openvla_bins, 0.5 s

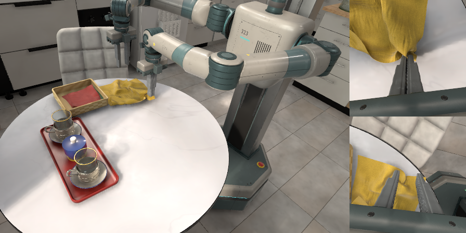R -252 -259 1163, -11 76 65, 72 -39 57, 35. L -108 -107 1085, -11 76 64, 72 -38 58, 1. Camera 1409, 11 -76 -64

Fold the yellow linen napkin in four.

128 128 128 128 128 128 71 137 132 118 128 128 127 0
